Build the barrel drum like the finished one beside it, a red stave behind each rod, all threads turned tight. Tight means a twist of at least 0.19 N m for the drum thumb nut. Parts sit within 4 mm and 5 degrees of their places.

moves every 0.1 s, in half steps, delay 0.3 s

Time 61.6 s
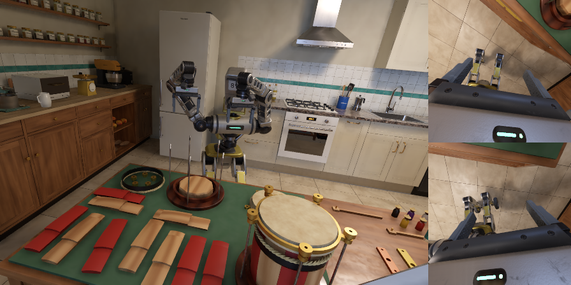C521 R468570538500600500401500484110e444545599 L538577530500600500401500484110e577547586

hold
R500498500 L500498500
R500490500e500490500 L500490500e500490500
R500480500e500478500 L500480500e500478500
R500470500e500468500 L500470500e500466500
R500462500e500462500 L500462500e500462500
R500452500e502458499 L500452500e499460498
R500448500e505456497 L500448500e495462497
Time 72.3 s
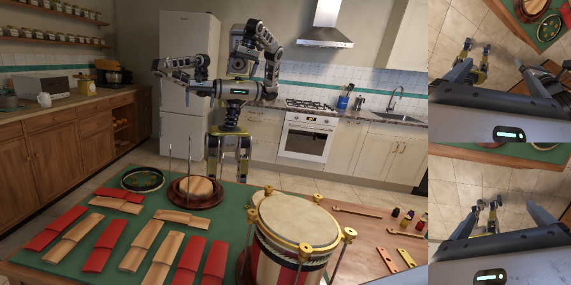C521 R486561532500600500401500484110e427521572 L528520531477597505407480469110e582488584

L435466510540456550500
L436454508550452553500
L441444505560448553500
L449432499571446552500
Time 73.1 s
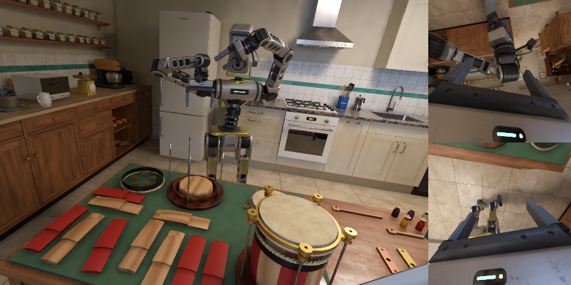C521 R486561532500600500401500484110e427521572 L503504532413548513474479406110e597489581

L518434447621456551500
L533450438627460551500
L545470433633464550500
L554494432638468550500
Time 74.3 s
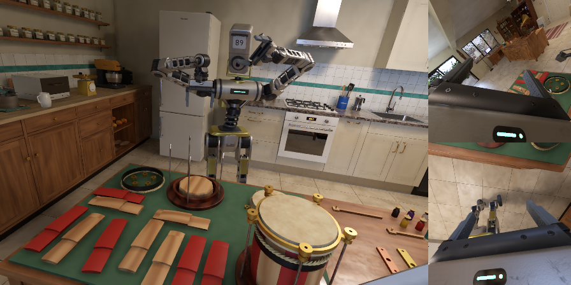C521 R486561532500600500401500484110e427521572 L540495491431504428447565554110e631501581

L735598460555428517500e547530517
L724602490553430518500e543530518
L709602515551432518500e540530519
L693600535549434519500
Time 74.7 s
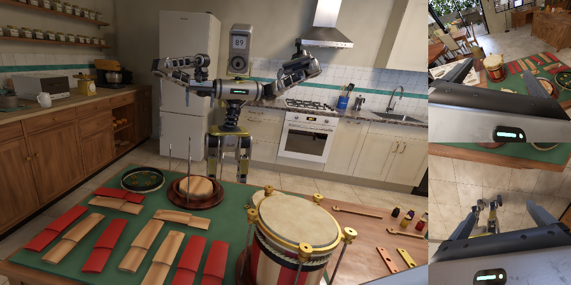C521 R486561532500600500401500484110e427521572 L589513474473534410413532538110e642508585

L674596553547438519500
L654594566545444518500
L634590573543448518500
L614586578539452517500e529534516
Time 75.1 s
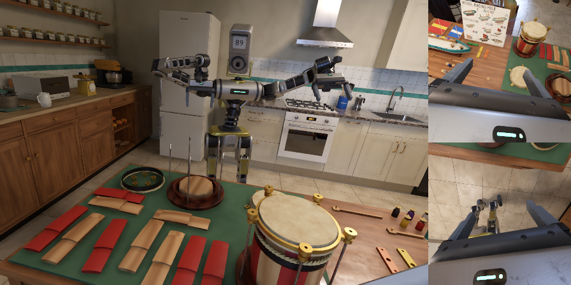C521 R486561532500600500401500484110e427521572 L631534479506564424400509499110e650514590

L595582579535456516500e527534516
L581574578533462517500e524534517
L565566573529468516500e522532518
L552558568525472513500e518528517
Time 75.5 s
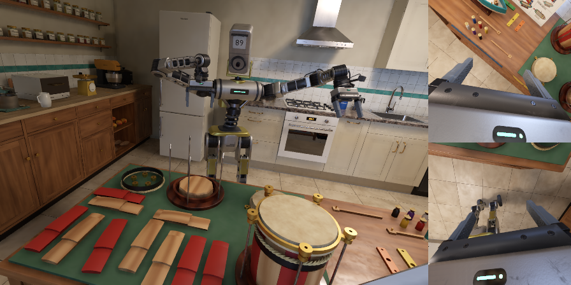C521 R486561532500600500401500484110e427521572 L658554496519585451407500464110e656521594

L538546558520476512500e515522514
L527534545516482509500e511518513
L519522530511488505500
L510514517
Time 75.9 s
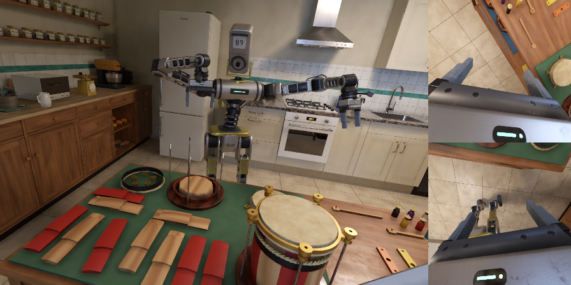C521 R486561532500600500401500484110e427521572 L671567512517595474418499443110e660527598

L503506505502498501500
hold
L500500500
hold
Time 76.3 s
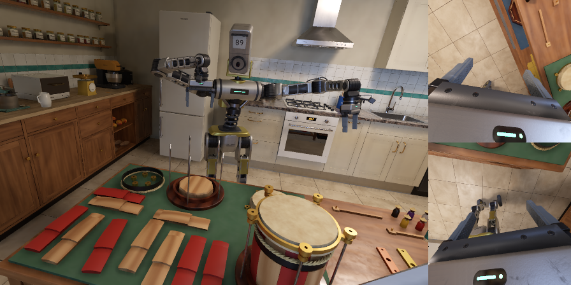C521 R486561532500600500401500484110e427521572 L674572517516597481422500437110e662529599

B500500499
B500500492
B500500480
L499498498 B500500466
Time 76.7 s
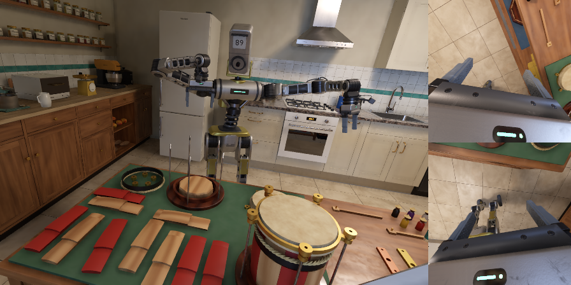C521 R486561532500600500401500484110e427521572 L674572517516597481422500437110e662529599

R498500501 L497498497 B500500454
B500500443
L496500499 B500500435
B500500428
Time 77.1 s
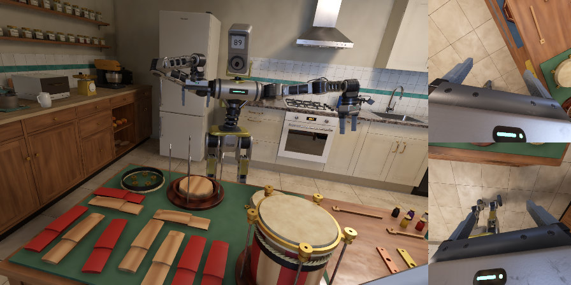C521 R477561537500600500400500493110e422521582 L663572505514597480417500444110e658529588

R498500501 B500500424
B500500423
L500500500 B500500425
B500500429
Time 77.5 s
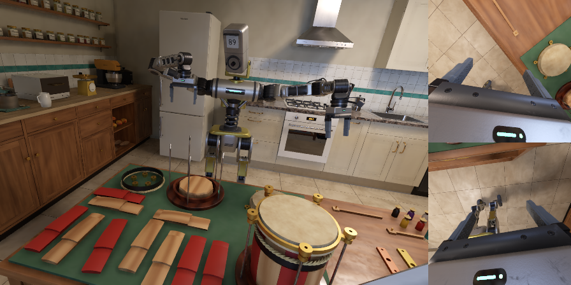C521 R459561552500600500401500514110e415521608 L634572482509597478407500462110e646529564

B500500435
B500500444
R501500498 L502500501 B500500455
B500500467
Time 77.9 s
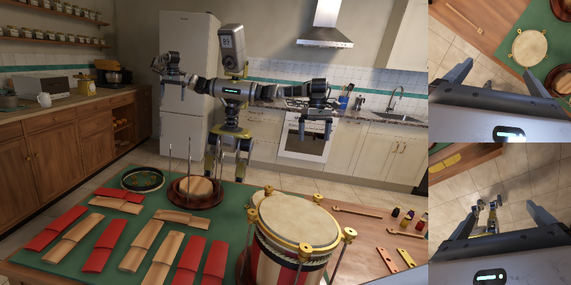C521 R443561571500600500406500535110e412521634 L600572465504597476401500483110e629529542

R502500499 B500500480
R502500499 L504500499 B501500491
B509500494
R501500498 B521500489
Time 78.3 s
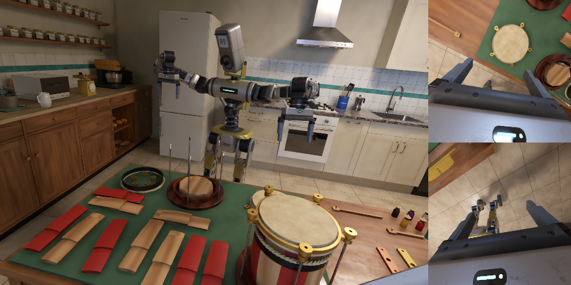C521 R438561581500600500411500545110e413521648 L582572459502597476400500493110e620529533

L497502497 B534499481
B545499473
B555499468
B561498464
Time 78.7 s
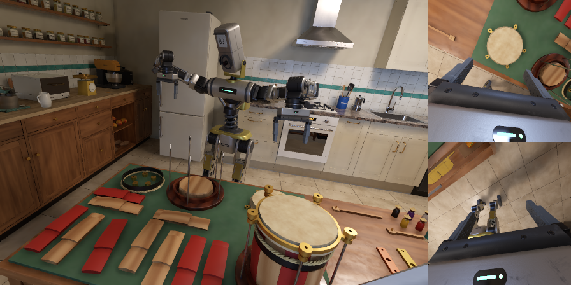C521 R433560578500600499412500548110e410521645 L574571451501597475400500497110e613529524

L497502497 B564497462
B565497461
B562498463
B557499466
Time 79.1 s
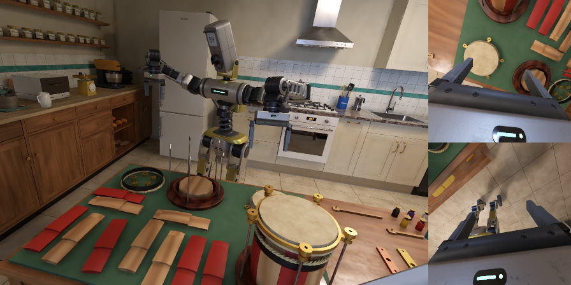C521 R415561566500600500417500556110e400521636 L543572427498597476400500507110e589529495

B549499471
B539499477
L503498503 B526499484
B513500491
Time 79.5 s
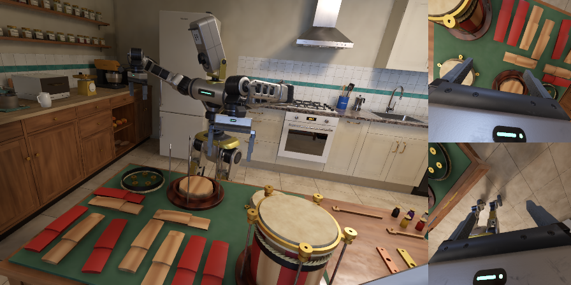C521 R397561558500600500424500565110e389521628 L509572405496597476401500517110e563529469

hold
hold
hold
hold
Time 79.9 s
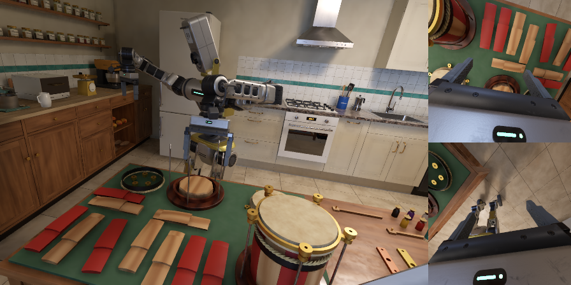C521 R391561556500600500426500567110e386521626 L499572400495597476402500520110e554529462

hold
hold
R500500500500500500465 L500504500
R500500500 L498526493
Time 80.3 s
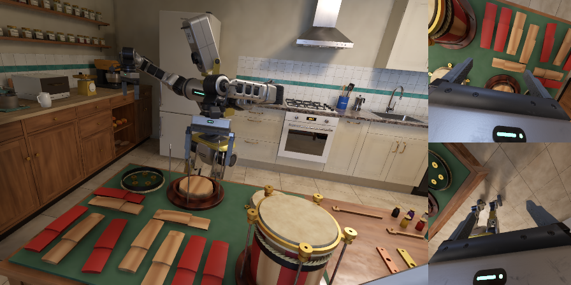C521 R392561556500600500426500567110e386521627 L499572400495597476402500520110e555529462

R500500500500500500460 L497552487500500500491
R501500498500500500465 L496566482
L496564482500500500486
L495552486
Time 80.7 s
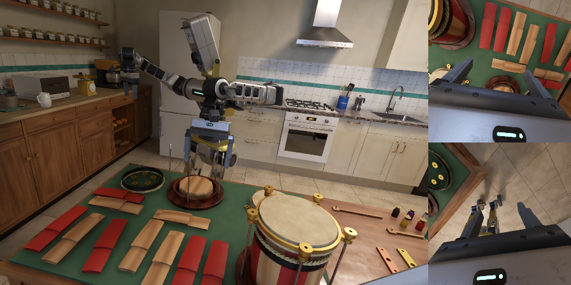C521 R392561556500600500426500567063e386521627 L499577399495597476402500520109e554531461

L497544489500500500488
L495552486
L494570482500500500483e479520492
L494590478e475528493
